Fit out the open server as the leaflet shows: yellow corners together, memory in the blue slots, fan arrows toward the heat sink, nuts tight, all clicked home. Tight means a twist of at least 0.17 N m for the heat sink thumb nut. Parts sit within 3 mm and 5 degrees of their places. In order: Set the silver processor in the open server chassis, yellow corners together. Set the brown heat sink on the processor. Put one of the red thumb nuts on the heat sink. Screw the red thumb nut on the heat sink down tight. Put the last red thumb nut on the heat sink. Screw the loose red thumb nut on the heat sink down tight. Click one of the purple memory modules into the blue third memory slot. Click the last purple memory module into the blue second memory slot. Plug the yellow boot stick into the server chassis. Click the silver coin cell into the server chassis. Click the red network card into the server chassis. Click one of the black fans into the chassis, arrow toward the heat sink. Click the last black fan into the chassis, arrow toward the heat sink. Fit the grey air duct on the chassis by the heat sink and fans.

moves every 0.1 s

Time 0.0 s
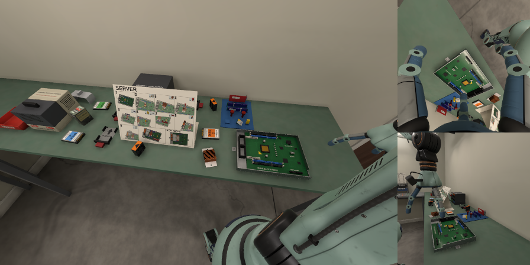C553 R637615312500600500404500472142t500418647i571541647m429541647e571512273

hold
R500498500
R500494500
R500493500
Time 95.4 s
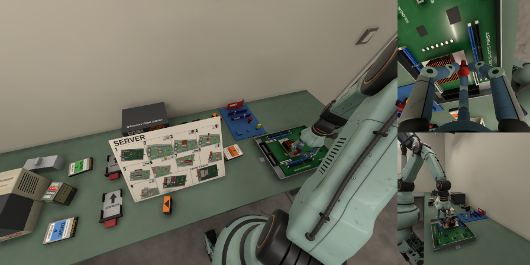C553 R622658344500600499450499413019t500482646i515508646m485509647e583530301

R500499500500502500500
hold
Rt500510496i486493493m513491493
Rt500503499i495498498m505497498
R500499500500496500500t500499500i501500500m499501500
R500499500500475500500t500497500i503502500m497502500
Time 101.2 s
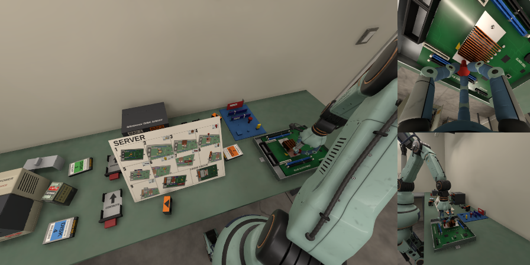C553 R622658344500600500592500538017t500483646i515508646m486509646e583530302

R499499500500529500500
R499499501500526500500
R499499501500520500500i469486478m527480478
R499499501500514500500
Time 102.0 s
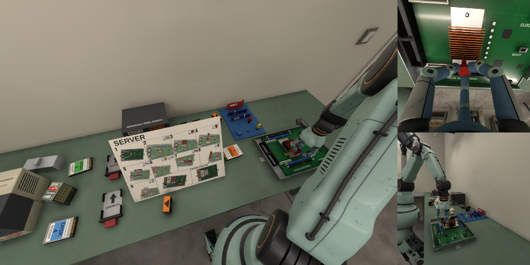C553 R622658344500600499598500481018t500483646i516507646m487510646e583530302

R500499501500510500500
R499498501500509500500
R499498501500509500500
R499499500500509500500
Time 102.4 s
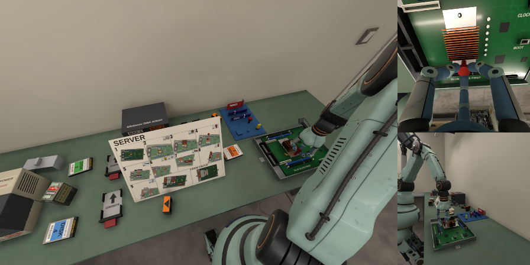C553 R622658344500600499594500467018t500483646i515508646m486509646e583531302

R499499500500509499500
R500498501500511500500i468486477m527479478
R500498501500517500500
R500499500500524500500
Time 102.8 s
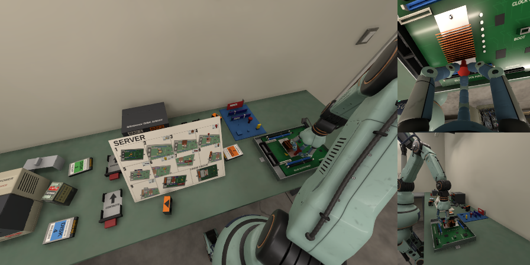C553 R622658344500600499589500454018t500483646i515508646m486509646e583531302

R499499500501527500500
R499498500500528500500
R500498500500528500500
R500499501500527500500
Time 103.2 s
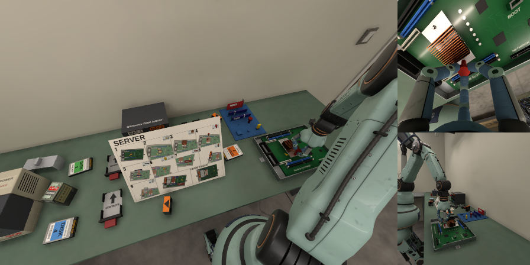C553 R622658344500600499560500420018t500483646i515508646m487509646e583530301

R500498501500520499500
R500498500500514499500
R500499500500511500500i467488477m526477478
R500500500500498500500
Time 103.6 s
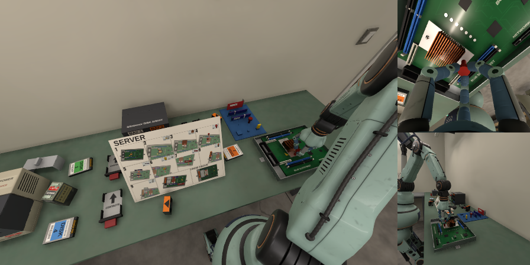C553 R622658344500600499539499408018t500483646i516507646m487510646e583530302

hold
hold
hold
hold
R500500500500502500500
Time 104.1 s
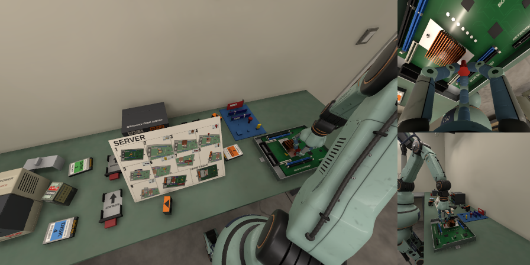C553 R622658344500600499545499411018t500483646i515508646m486509646e583530302

R500500500500503500500
R500500500500504500500
R500500500500504500500
R500500500500504500500t501522487i467489477m525477478
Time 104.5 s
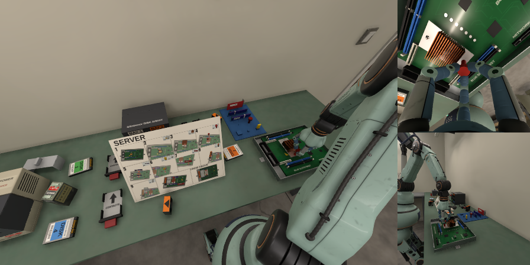C553 R622658344500600499541499409018t500483646i515508646m487509646e583530302

R500500500500500500500
hold
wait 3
Rt501519489i471489480m523480481
Rt500508496i487496494m510491494
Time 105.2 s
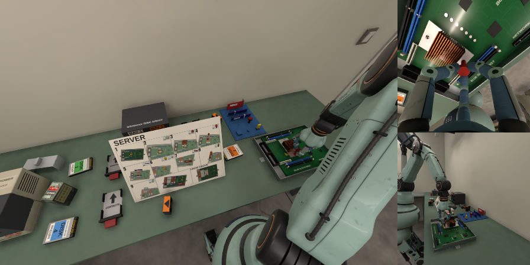C553 R622658344500600499542499409018t500482646i516508646m486509646e583530302

Rt500499500i501500500m499500500
Rt500497500i502501500m498501500
Rt500496500i503503500m496502500
Rt500490500i508506500m490505500
Ri508506500m489505500
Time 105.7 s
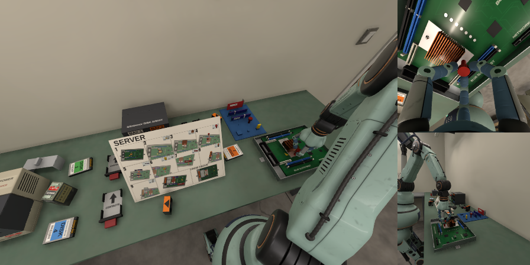C553 R622658344500600499541499409025t500479646i518510646m483511646e583530302

Rt500494501i506504500m493503500
Ri502501500
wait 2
R500500500
R500499500
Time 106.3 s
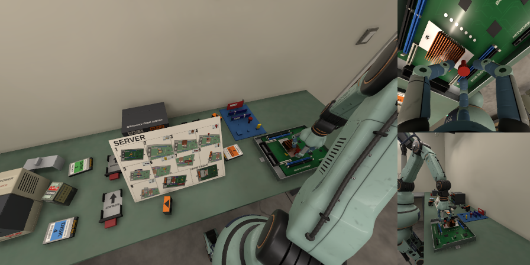C553 R622658344500600500541499409041t500471647i525514646m475515647e583530302

R500489500
R499476501500499500500
R494470507500491500500
R489472514500480500500
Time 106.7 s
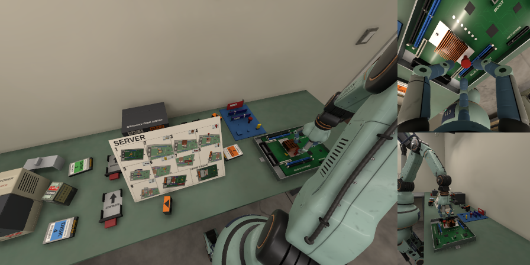C553 R621648346500600500550500413042t500471647i525514646m475515647e580527298

R484481521500469500500
R481493526499462500500
R479499528499459500500
R478501528500459500500
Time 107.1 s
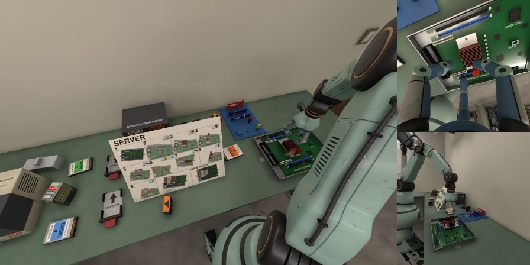C553 R613645356501600499585499447042t500471647i525514646m475515647e575527301

R478502528500459501500
R478502528500458501500
R479502529500457500500
R479502528500458500500
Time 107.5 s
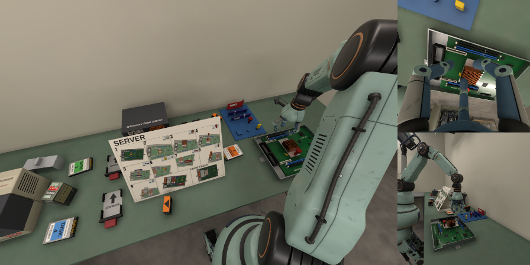C553 R604645368501600499600499506042t500471647i525514646m475515647e572530307

R477501528500458501500
R478501528500459501500
R479502528500459500500
R479502528500458500500
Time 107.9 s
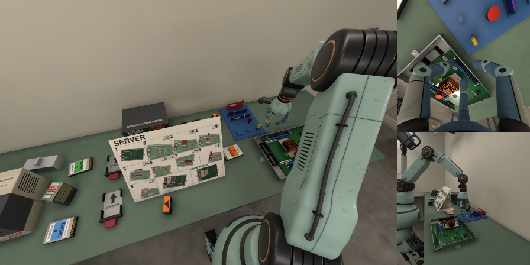C553 R594646380501600499577500564042t500471647i525514646m475515647e568535313

R478501528500458501500
R478501528500459501500
R478501529500458500500
R478502528500458500500
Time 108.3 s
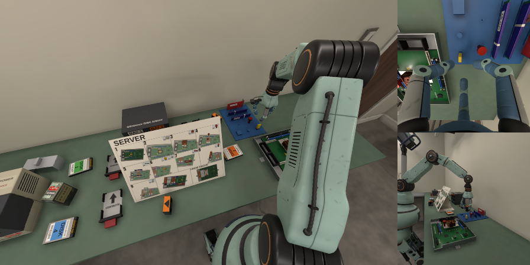C553 R583647394501600499517500599042t500471647i525514646m475515647e564541320

R480506525500460500500
R483511522500462500500
R489519516500474500500
R494524509
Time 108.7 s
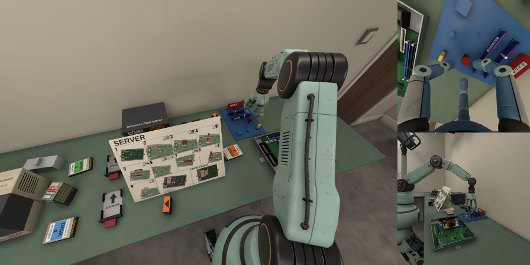C553 R577653402501600499471501596042t500471647i525514646m475515647e562549326

R498517504501499501500
R499507501
hold
hold
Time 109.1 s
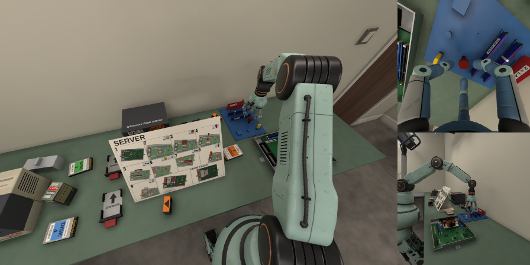C553 R576656402500600500472500596042t500471647i525514646m475515647e562551328

R500506500
R501512500500499500500
R500513500
R500511500
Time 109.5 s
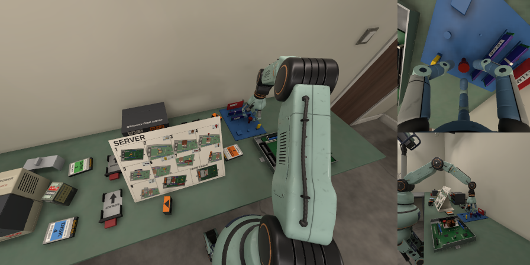C553 R576660402500600500471500596042t500471647i525514646m475515647e562553329

R500510500
R500509500
R500505500
hold
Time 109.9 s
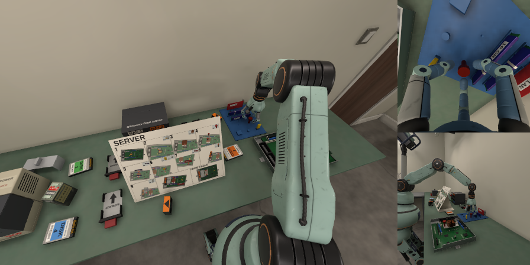C553 R577663402500600500471500596042t500471647i525514646m475515647e562555330

hold
Rt500506500i496498500m504497500
hold
Rt500506500i496498500m504497500
Rt500506500i496498500m504498500
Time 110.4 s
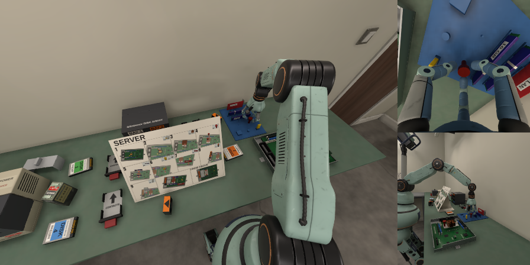C553 R577663402500600500471500596031t500477647i521512647m479512647e562555330

Rt500505500i496498500m504498500
Rt500506500i496498500m504498500
Rt500506500i496498500m504498500
Rt500506500i496498500m504497500
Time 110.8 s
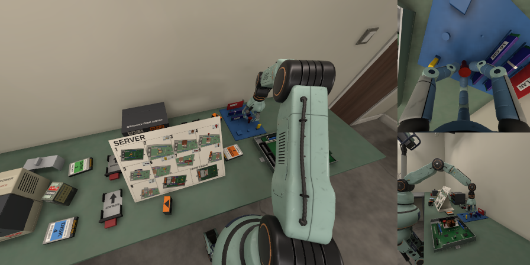C553 R577663402500600500471500596022t500484647i518510647m482510647e562555330

Rt500502499i499499499m502499499
Rt500506497i493495496m508495496
Rt500511494i486492492m514492492
Rt500513493i483490491m517490491
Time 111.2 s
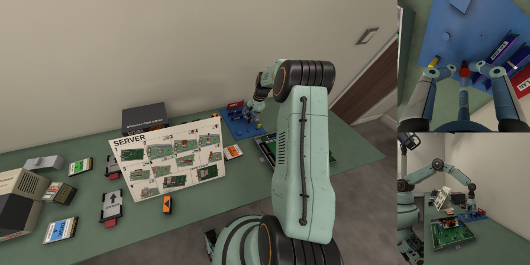C553 R577663402500600500471500596020t500485647i517509646m484510646e562555330

Ri484491491
Ri484492492
hold
hold
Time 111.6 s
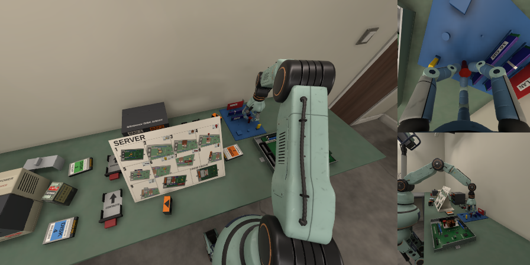C553 R577663402500600500471500596019t500485646i516509646m484510646e562555330

R500494500
R500486500
R500477500
R502471498500498500500
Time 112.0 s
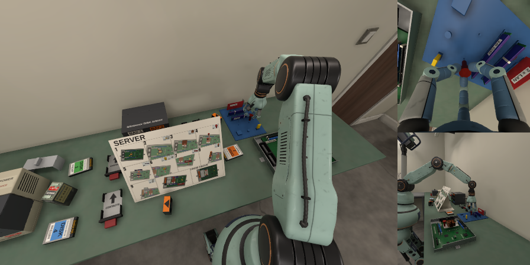C553 R577656402500600500471500596019t500486646i516509646m484510646e562552328

R510473491500486500500
R518479484500473500500
R524486478499465500500
R526491475499461500500
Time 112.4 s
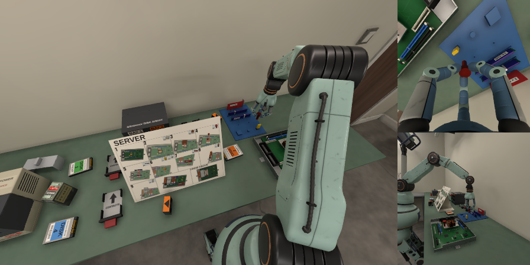C553 R585648395500600500435500576019t500486646i516509646m484510646e565544322

R526493475499460500500
R527493475500459499500
R527493475500459499500
R527494475499459500500
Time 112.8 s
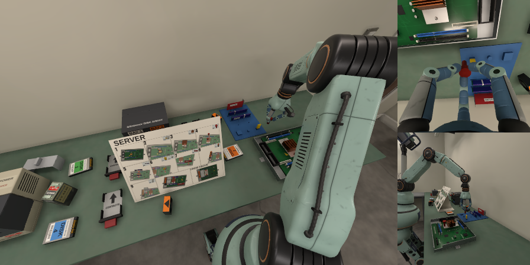C553 R597645384500600501403500524019t500486646i516509646m484510646e569537315

R527494475499459500500
R527493475499459500500
R527493475499459499500
R526495476500459499500
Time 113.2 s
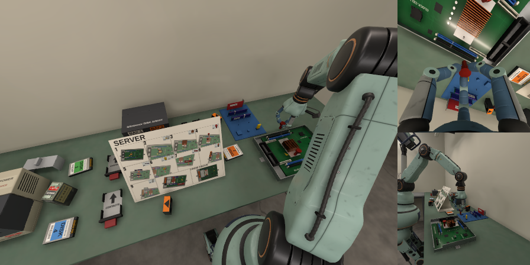C553 R608642373500600500406500465019t500486646i516509646m484510646e574533309

R523503478500462500500
R519510482499468500500
R512518489499481499500i484493492m517490491
R506522494
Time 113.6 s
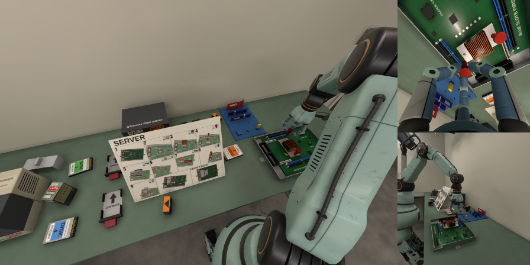C553 R615648367500600500426500432019t500486646i516510646m484510646e577533307

R502516498
R501506500500500500500
hold
hold
R500503500
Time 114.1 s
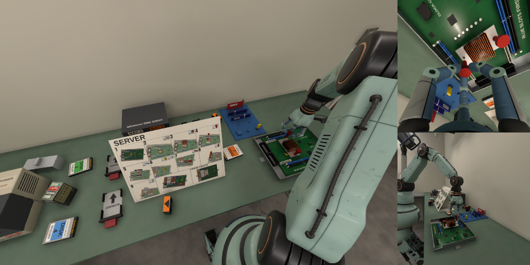C553 R616650366501600500427500432019t500486646i516510646m484510646e579534309

R500507500
R500509500
R500508500
R500508500501500501500
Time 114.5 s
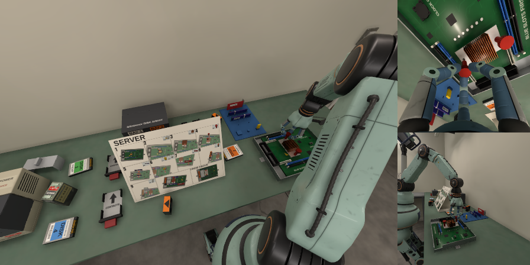C553 R616653366501600500427500432019t500486646i516510646m484510646e579536310

R500507500
R500504500
hold
hold
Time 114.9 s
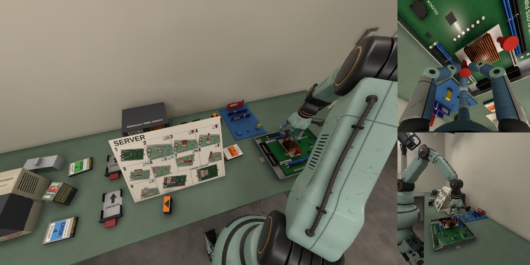C553 R616656367500600501426500432019t500486646i516510646m484510646e580537311

R500501499
R500502499
R501503499
R500503500t500511495m518491490
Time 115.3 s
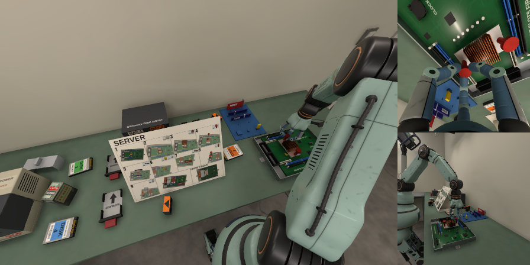C553 R616657366500600501427500432019t500486646i516510646m484510646e580537311

R500503500
R500503500
R500500500
R499499499
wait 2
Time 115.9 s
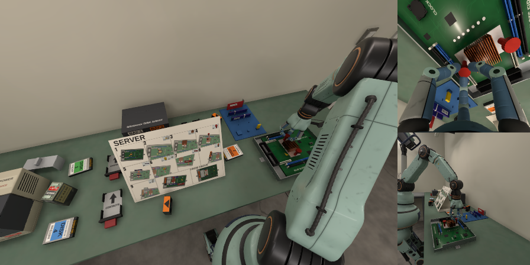C553 R616657366500600501426500432019t500484647i516509646m484509646e580537311

hold
hold
R499500499500525500500
R499500499500549500500t500513493i483494491
R499499499500559500500
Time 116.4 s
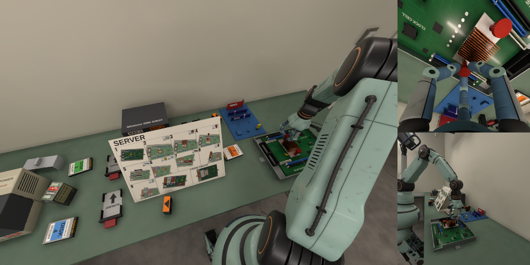C553 R616657366500600501404500472019t500485647i516508646m484509646e580537311

R499499500500560501500
R499499500500562501500
R499499500500562500500
R499499501500561500500
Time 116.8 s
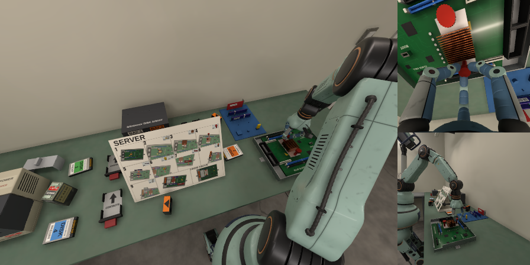C553 R616657366500600500419500558019t500485646i516508646m484509646e580537311

R499499501500560500500
R499499501500560500500i482495491m517490490
R500499502500562500500
R500499502501562500500
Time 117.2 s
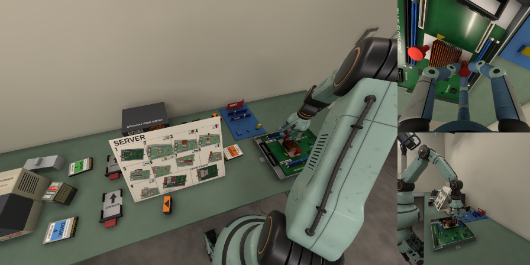C553 R616657366500600500494500600019t500484646i516509646m484509646e580537311

R500499502501561500500
R501499502501561500500
R501499502500561500500
R501499502500561500500
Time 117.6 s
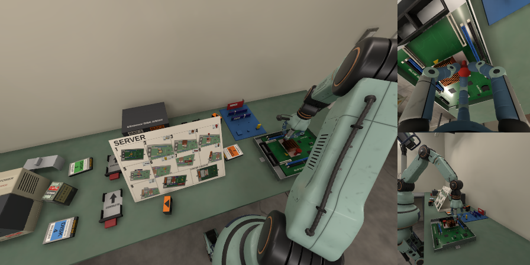C553 R616657366500600500574500567019t500484646i516509646m484509646e580537311

R502499501501561500500
R502499501501561500500
R502499501500561500500
R502499501500561500500
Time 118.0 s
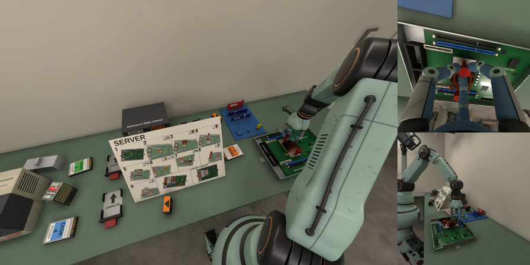C553 R616657366500600500599500484019t500484646i516509646m484508646e581537311

R502499500501562500500
R502499500501561500500
R502499500500561500500
R501499499500561500500
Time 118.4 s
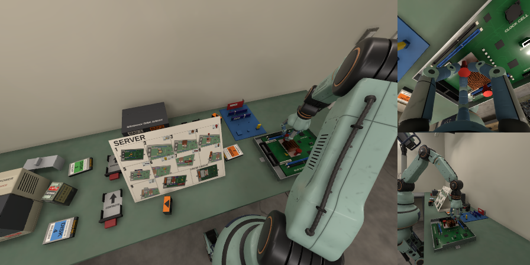C553 R616657366500600500549501413019t500484646i516509646m484508646e581537311

R501499499500561500500
R501499499500561500500
R501499499500557500500
R500499499500536500500
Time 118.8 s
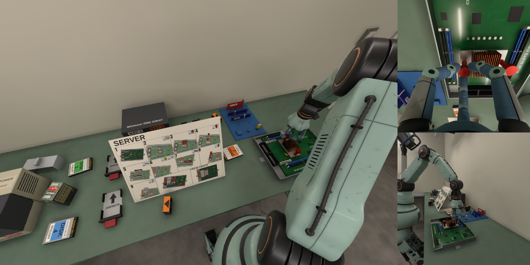C553 R616657366500600501468501405019t500484646i516509646m484508646e580537311

R500499499500514500500
hold
hold
Rt500511495i487496494m513493493
R500499499500496500500t500504498i495499498m505498498
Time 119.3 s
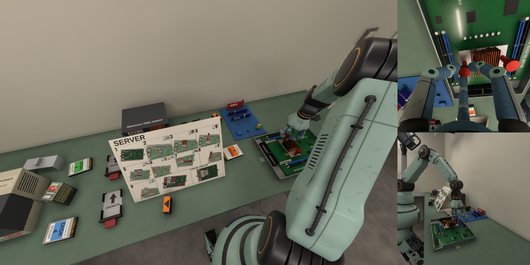C553 R616657366500600501463501407019t500484646i516509646m484509646e580537311

R500499499500475500500t500499500i501501500m499500500
R500499499500453500500t500497500i503502500m498502500
R500499499500442500500t500495500i504502500m497503500
R500499500500440499500t500493499i505503500m496504500
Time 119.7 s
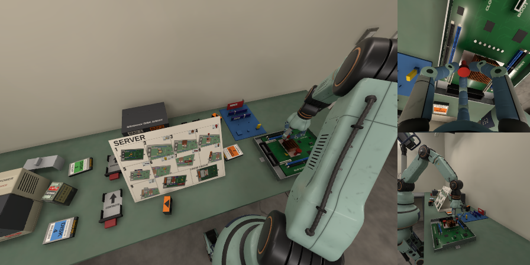C553 R616657366499600501521501402025t500480647i518510646m481510646e581537311

R500500500500440499500i502501501m497502501
R500500500500439500500t500497500i501501501m499501500
R500500500500440500500
R500500500500439500500
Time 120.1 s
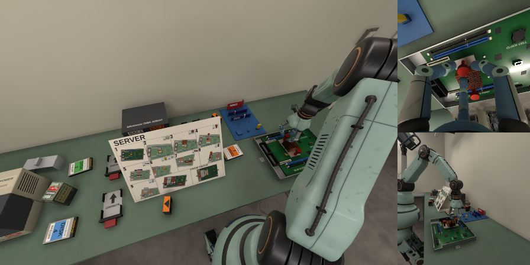C553 R616657366500600501589500455033t500475646i521512647m479512646e580537311

R500500500500440500500t500501500
R500500500500440500500
R500500500500440499500
R500500500500439499500
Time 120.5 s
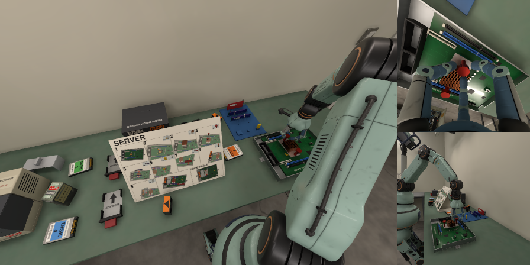C553 R616657366500600501591500541032t500476646i521512647m479512646e580537311

R500500500500440500500
R500500500499439500500
R500500500499440500500
R500500500500439500500
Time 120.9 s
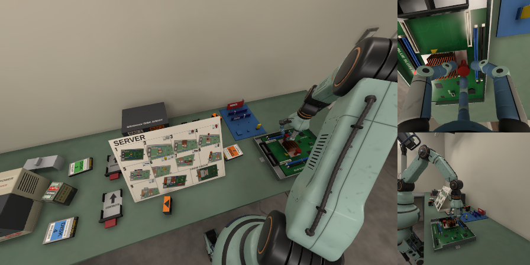C553 R616657366500600500524500597032t500476646i521512647m479512646e580537311

R500500500500440500500
R500500500500440500500
R500500500500440500500
R500500500500441499500
